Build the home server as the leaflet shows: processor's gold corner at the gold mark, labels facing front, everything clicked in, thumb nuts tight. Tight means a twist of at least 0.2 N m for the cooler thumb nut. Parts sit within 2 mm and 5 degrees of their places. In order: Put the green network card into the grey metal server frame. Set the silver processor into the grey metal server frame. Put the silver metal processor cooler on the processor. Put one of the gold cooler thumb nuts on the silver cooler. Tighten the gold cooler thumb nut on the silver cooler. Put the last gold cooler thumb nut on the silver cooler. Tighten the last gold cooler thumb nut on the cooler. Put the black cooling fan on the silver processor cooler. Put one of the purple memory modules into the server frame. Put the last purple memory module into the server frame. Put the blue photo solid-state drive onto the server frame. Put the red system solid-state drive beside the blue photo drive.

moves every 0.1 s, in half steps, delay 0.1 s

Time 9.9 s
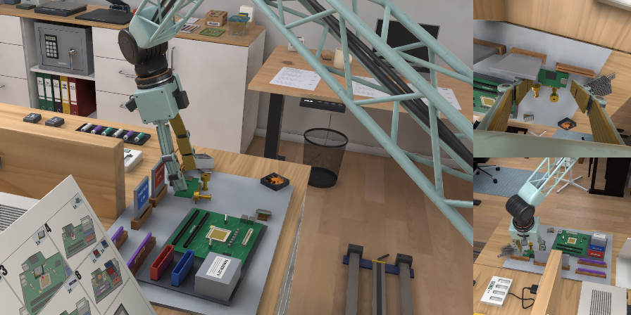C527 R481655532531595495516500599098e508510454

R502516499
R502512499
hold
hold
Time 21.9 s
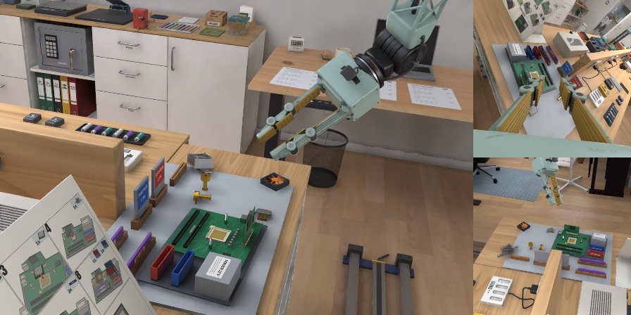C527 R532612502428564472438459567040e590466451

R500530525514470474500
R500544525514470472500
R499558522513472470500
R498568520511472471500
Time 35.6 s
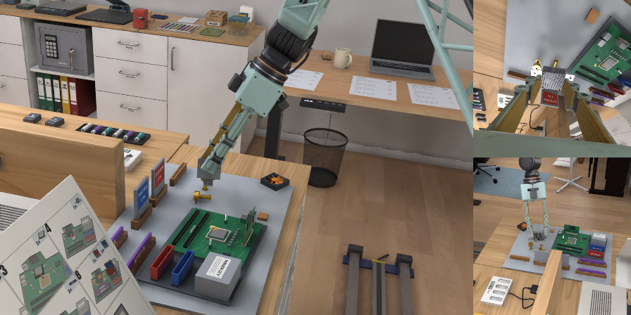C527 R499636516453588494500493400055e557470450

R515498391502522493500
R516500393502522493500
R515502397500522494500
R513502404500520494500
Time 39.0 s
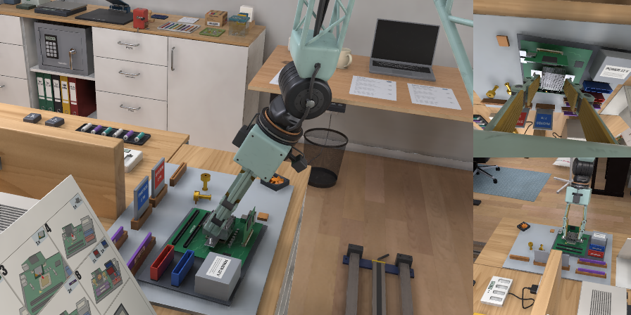C527 R506647477461591513469500405064e550456435

R508448506502496499471
R503450527507476502500
R491476552512452504500
R485496571514438504500
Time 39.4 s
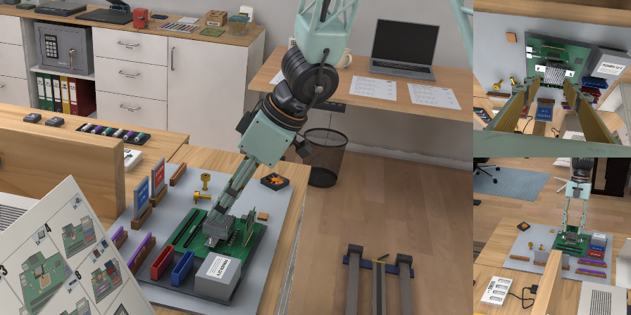C527 R506638480459590512480503402050e555452432

R483496574517434500500
R482498576519432500500
R483500574520432497500
R485500573521434495500
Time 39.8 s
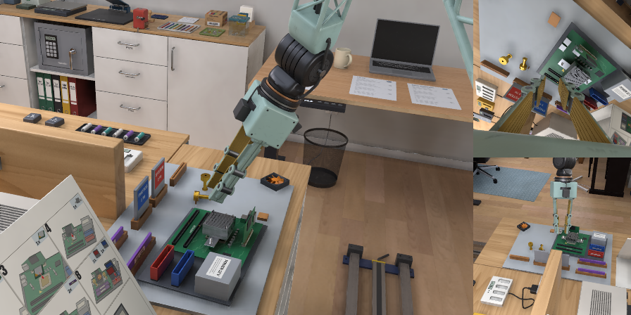C527 R503638496456590501529515405035e556460441

R483500567520436491500
R483500565519438489500
R484500565521440486500
R486500562519444483500
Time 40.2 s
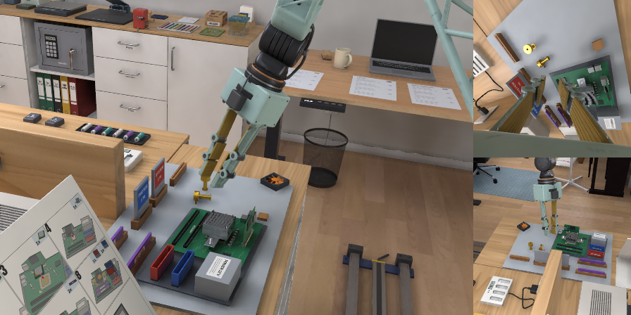C527 R499638510464593493570522432035e551468446

R485500560519446481500
R484500558520446478500
R487500555519448476500
R487500553519452474500
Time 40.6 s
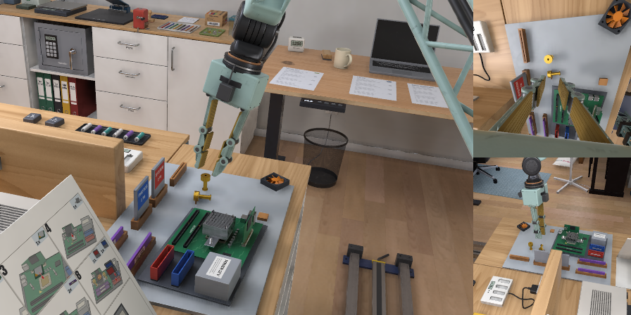C527 R497638523481598492594516469035e542474449

R486506551516456473500
R489524540514464478500
R492538526510476486500
R495532510508490493500
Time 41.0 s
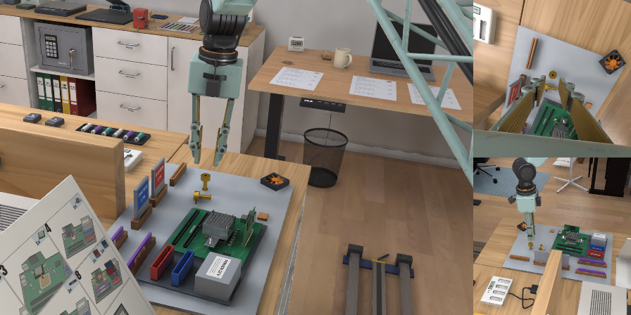C527 R495640532498600497600502500035e533482451

R496512501505498496500
hold
hold
hold
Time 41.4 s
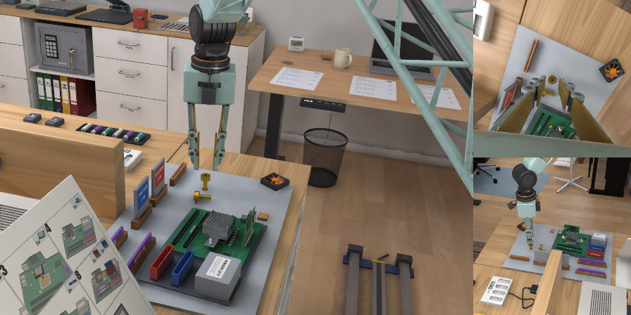C527 R494643533500600500600500502035e532483451

hold
R500514500
R502528499
R502534499
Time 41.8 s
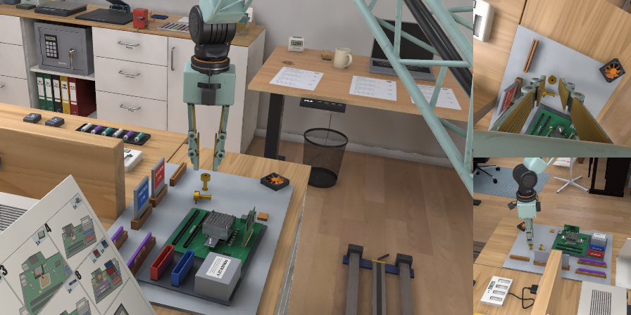C527 R494645533500600500600500502035e532484452

R500528500501500502500
R498516501
R500510500
hold
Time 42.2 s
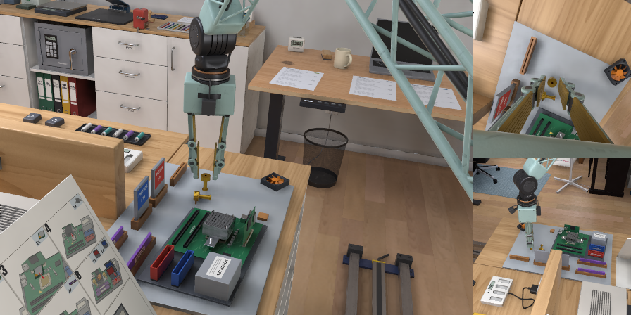C527 R494650533500600500600500502035e531487453

R502500499500500500465
R500500500
hold
hold
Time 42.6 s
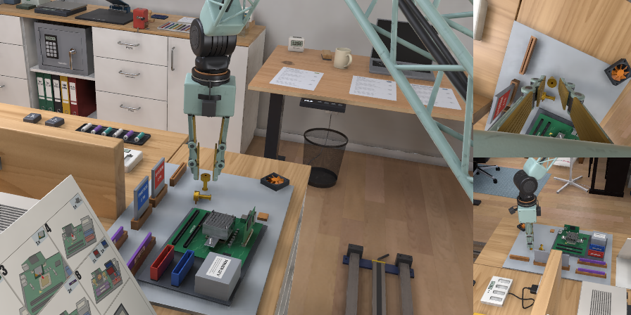C527 R494650533500600500600500502030e531487453

hold
hold
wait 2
R500482500
R501464496
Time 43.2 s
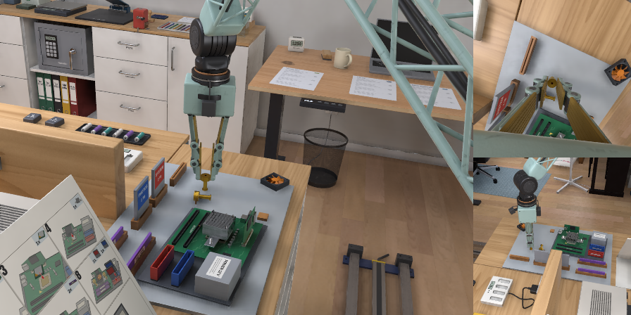C527 R494650533500600500600500502023e532486453

R506450481500498500500
R512452462500494500500
R520462436499488498500
R526472417497486499500
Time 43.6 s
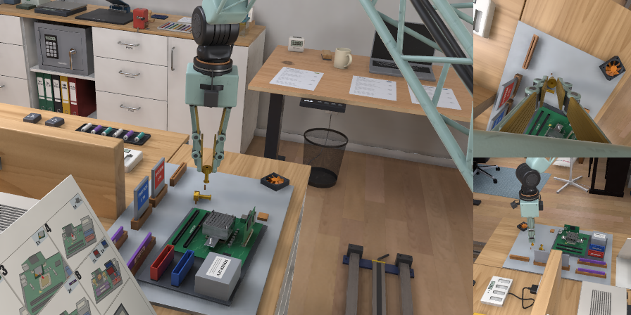C527 R496641528499600501600501505023e534475446

R529480407497484499500
R530480405496484499500
R530480405495484498500
R529482407495484498500
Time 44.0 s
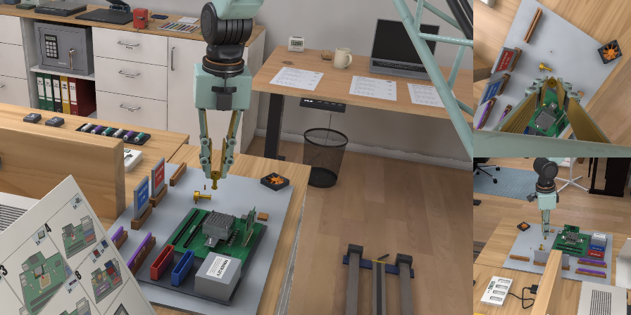C527 R502636508499600502599501517023e537461435

R528484410495484498500
R524490422495486498500
R516510450495492498500
R507528477495496498500
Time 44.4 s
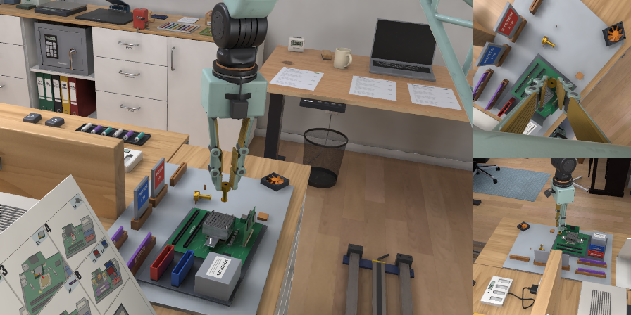C527 R508634491499600502596500527023e539453427

R502526493
R500510500
hold
hold
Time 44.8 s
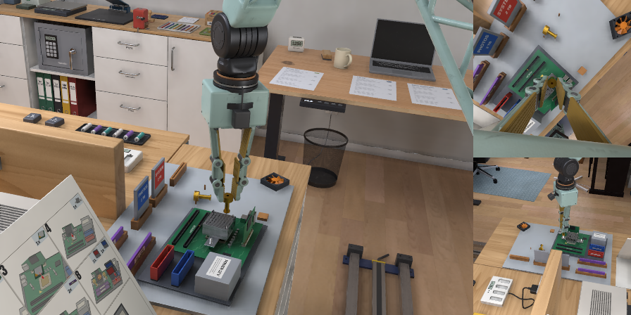C527 R508638489500600500596500528023e538456430

R500502500
R500506500
R500512500
R500514500
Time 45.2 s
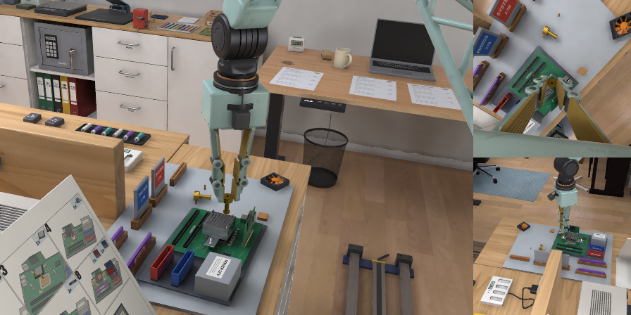C527 R508639489500600500596500528023e538457430

R500516500
R502518499
hold
R500504500
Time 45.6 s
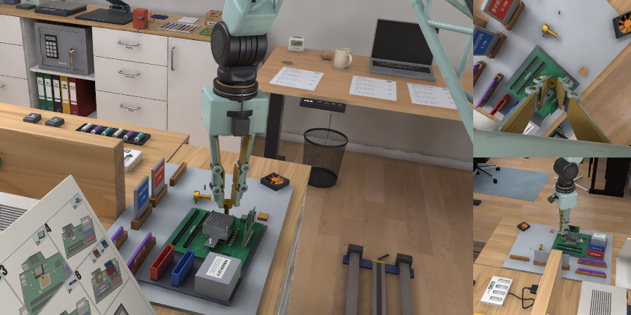C527 R509642489500600500596500528023e537458432

hold
hold
R500502500500534500500
R500502500500568500500
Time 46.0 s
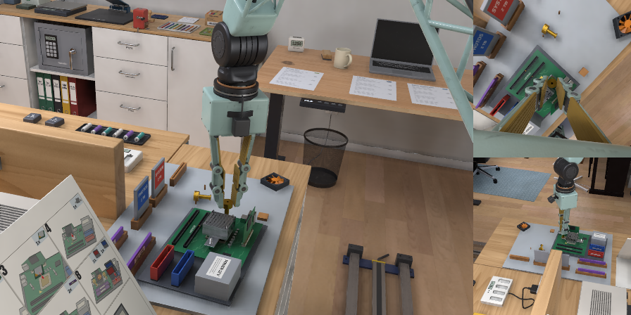C527 R509642489500600500598500519023e537458432

R500502500500582500500
R500502500500584500500
R500502500500582500500
R500502500500582500500
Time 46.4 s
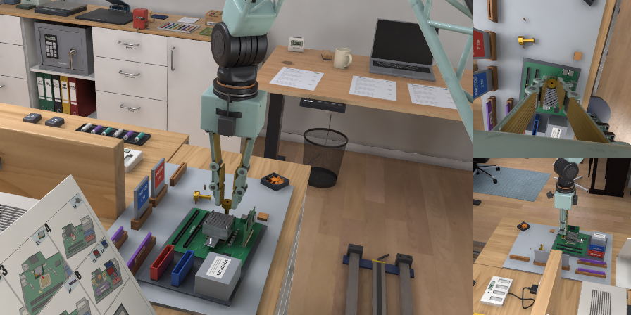C527 R509642489500600500592500460023e537458432

R500502500500582500500
R500502500501582502500
R500502500500582500500
R498502501500582500500
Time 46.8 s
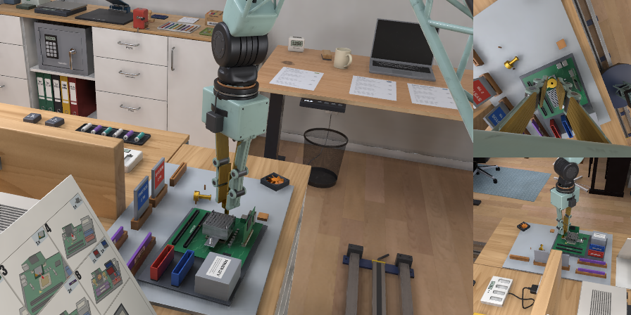C527 R509642489500600500552500415023e537458432

R498502501500582500500
R500502500501582502500
R500502500501582502500
R500502500501582502500
